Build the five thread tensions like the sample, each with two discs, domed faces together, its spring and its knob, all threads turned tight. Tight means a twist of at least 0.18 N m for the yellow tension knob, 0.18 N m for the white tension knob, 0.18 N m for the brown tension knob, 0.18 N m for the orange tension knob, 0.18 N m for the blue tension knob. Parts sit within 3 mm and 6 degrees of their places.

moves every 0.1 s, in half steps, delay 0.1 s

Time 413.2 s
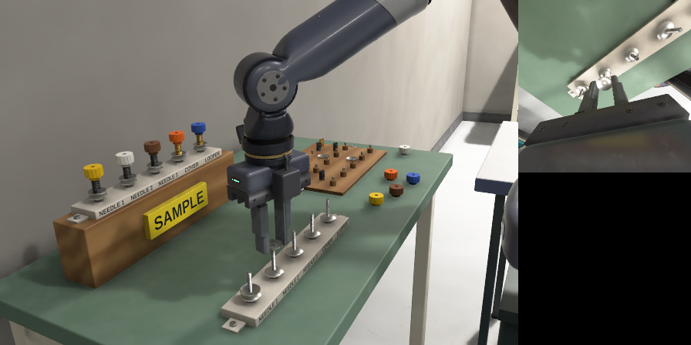C521 R501591407500600500577500564026e569485425

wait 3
R503498503
hold
R503498503
hold
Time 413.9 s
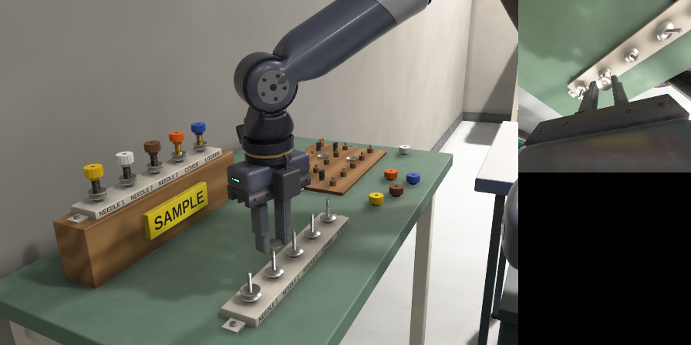C521 R501591407500600500577500564026e569485425

hold
hold
R501502501
R501506501
R503508500
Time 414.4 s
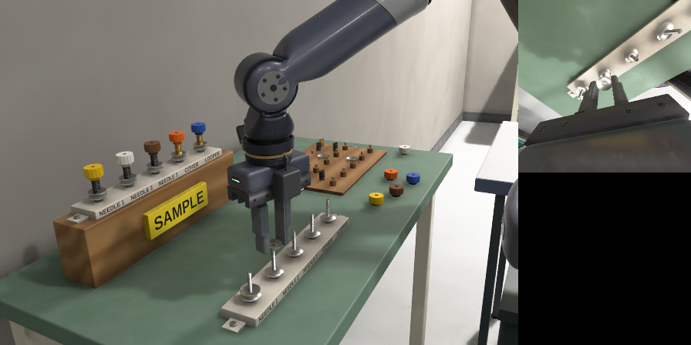C521 R501591407500600500577500564026e569485425

R503510500
hold
hold
R501498501
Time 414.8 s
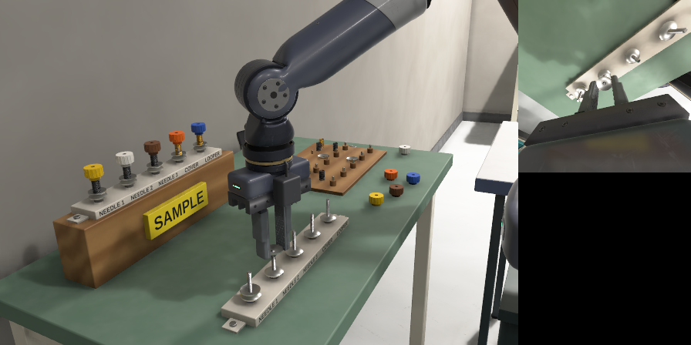C521 R501593407500600500577500564026e569486425

hold
R501502501
R501522501
R503540500
R503534500
R501518501
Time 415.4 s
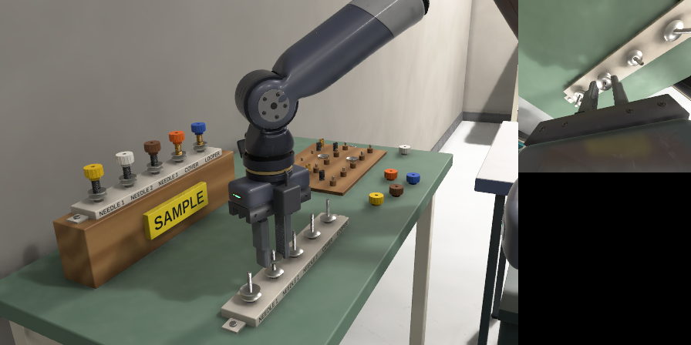C521 R501598407500600500577500564026e567488424

hold
R501500501500500500510
R503500500500500500509
hold
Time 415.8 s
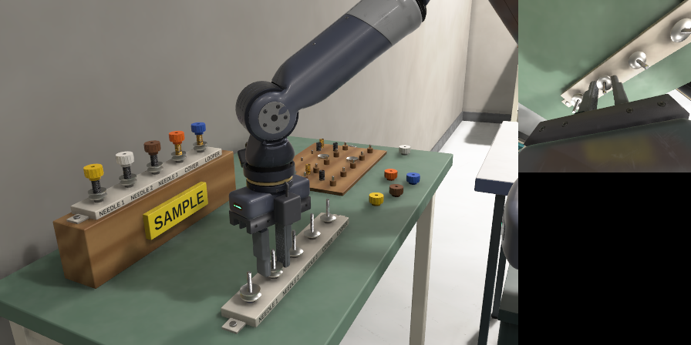C521 R501600407500600500577500564031e566489424

hold
hold
hold
R501480501
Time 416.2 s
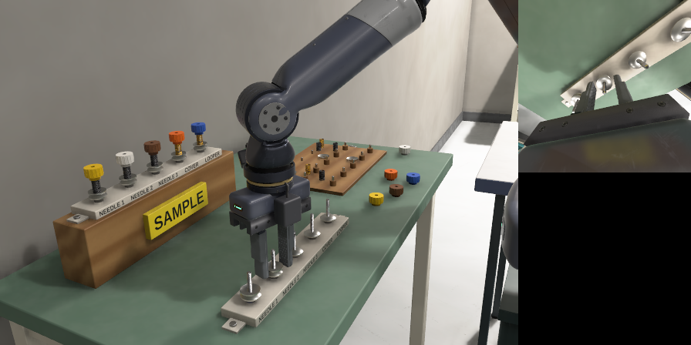C521 R501601407500600500577500564036e566489424

R503460503
R505438513499498501500
R509430528500496500500
R517438558500496500500
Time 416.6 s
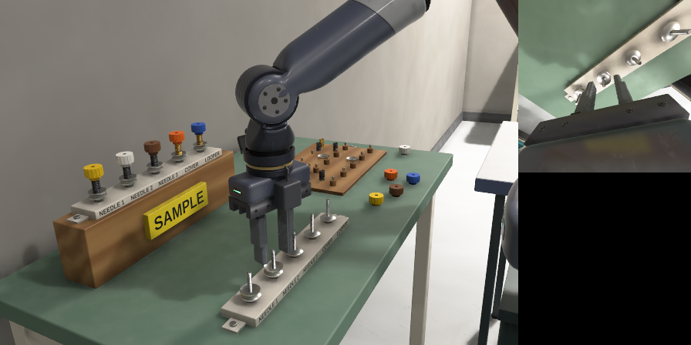C521 R502593408500600500577500564036e569485425

R525458584500496500500
R528482598500496500500
R526498603500496500500
R526506603500496500500
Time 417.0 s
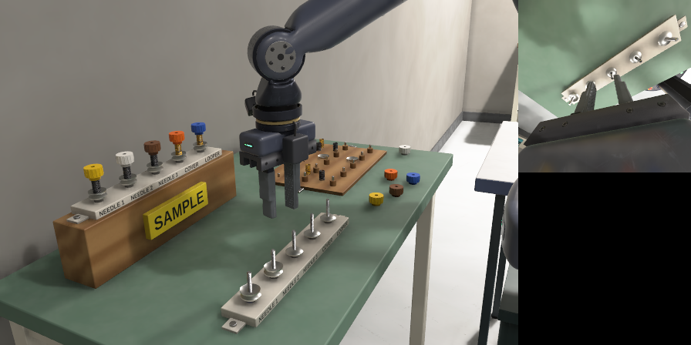C521 R506584424500600500575500566036e576477434

R528508604501496499500
R529508605501496499500
R528510604500496500500
R528508604501496501500
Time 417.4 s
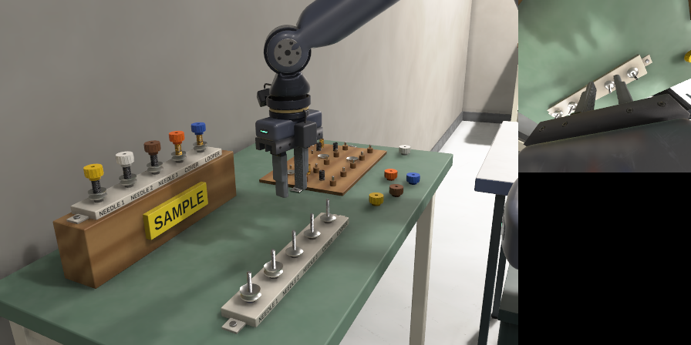C521 R511586446500600500573500569036e578475444

R529508603503496500500
R529508603501496499500
R528508604500496500500
R526508603500496500500
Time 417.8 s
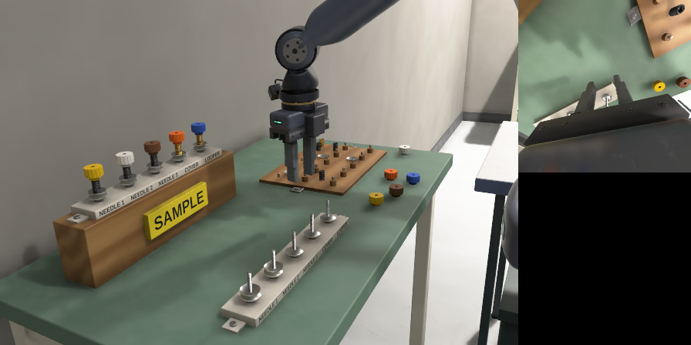C521 R517588469500600500570500571036e580475454

R529508603500496500500
R529508603501496501500
R528508604503496500500
R528508604501496499500
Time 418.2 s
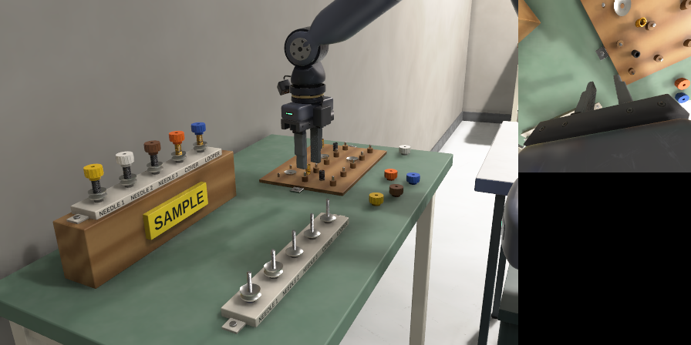C521 R522590491500600499568501573036e582476465

R529508603500496500500
R528508601501496501500
R528508601503496500500
R526508603501496499500
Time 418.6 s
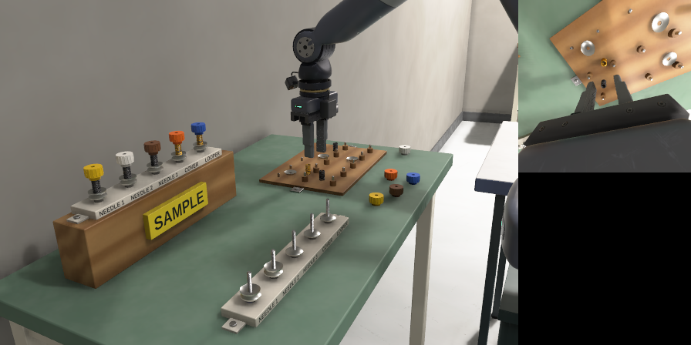C521 R528592513500600499566501575036e583480476

R528510598500496500500
R525512590500496500500
R522514579501496501500
R515516556
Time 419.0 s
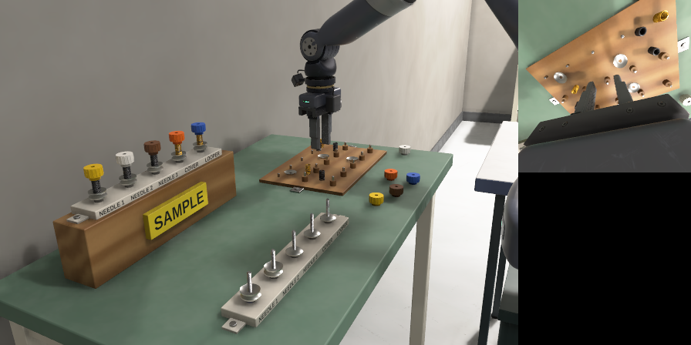C521 R533594534500600499563501577036e584487488

R511516532501498499500
R505510513
hold
hold
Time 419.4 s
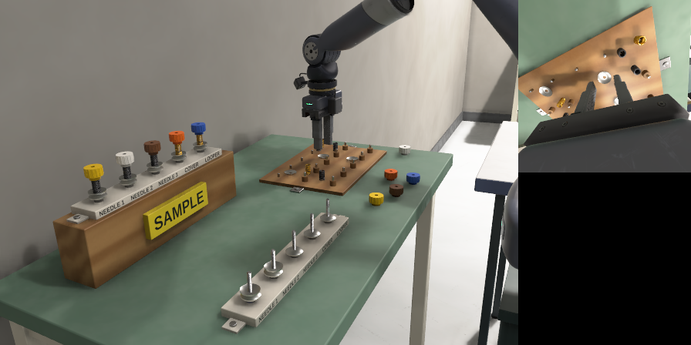C521 R535598543501600499562500579036e584491493

hold
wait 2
R501498496
hold
hold
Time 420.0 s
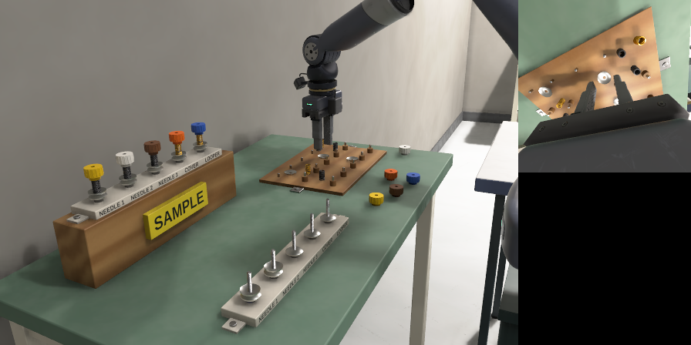C521 R535598543501600500562500578036e584491493

hold
R501522499
R504542498
R504538498
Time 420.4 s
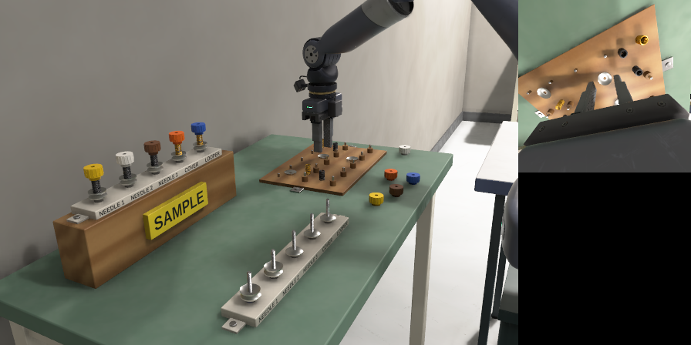C521 R535601542501600500562500578036e583492493

R503518500
R501506499
hold
hold
R501502499500500500482
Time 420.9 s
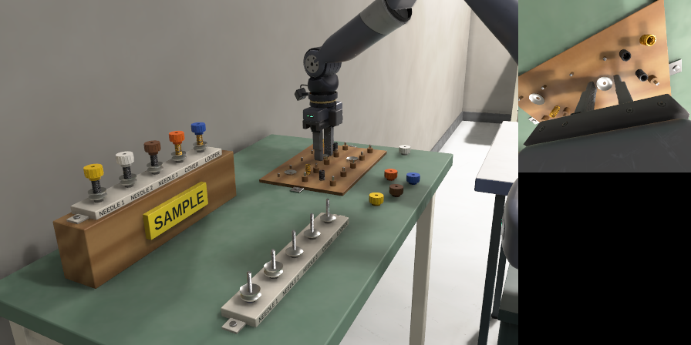C521 R536605543501600500562500578035e582494494

hold
hold
hold
hold
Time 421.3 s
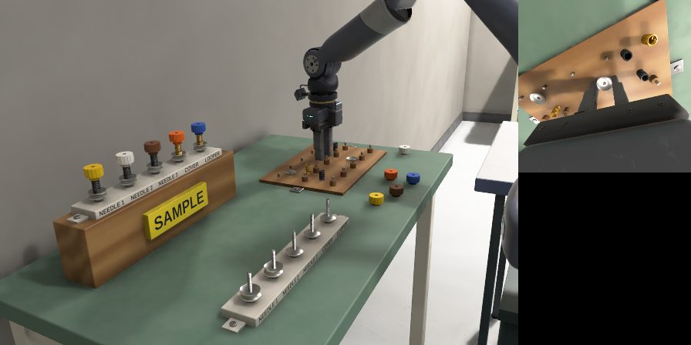C521 R535605542500600500562500579027e582494494

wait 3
R503492500
R503480500
R500450494
R497426483
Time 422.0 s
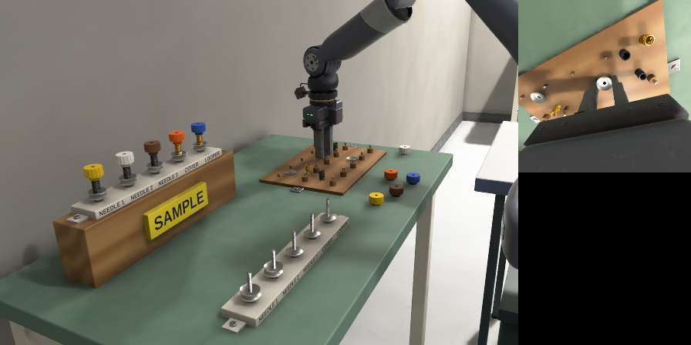C521 R536603543501600500562500578027e583493494

R493418461
R489428437
R482452414
R481478401
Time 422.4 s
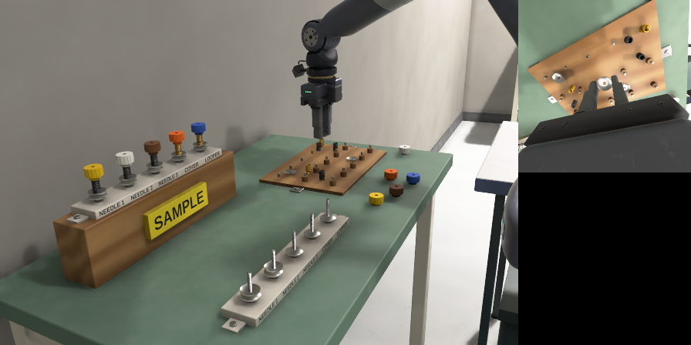C521 R534588535500600500562500578027e586484486

R479494397
R479500397
R479502394499500501500
R479502397
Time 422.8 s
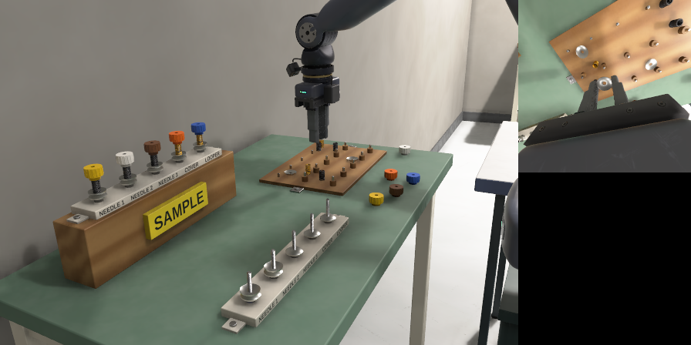C521 R529585513501600500562499578027e586477474

R479502397
R481502396
R481502396
R479502397
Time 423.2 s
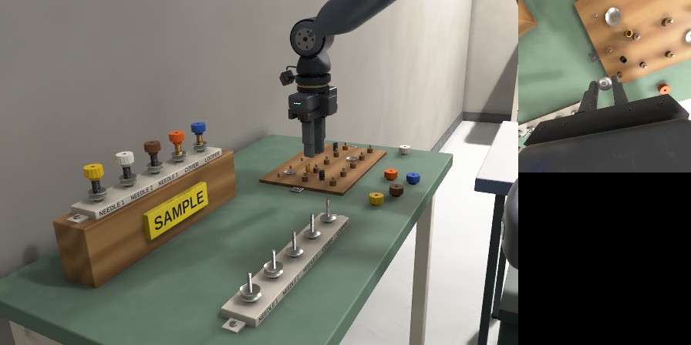C521 R524586490500600500562500578027e585474463

R479502397
R479500397
R479502397
R479502397
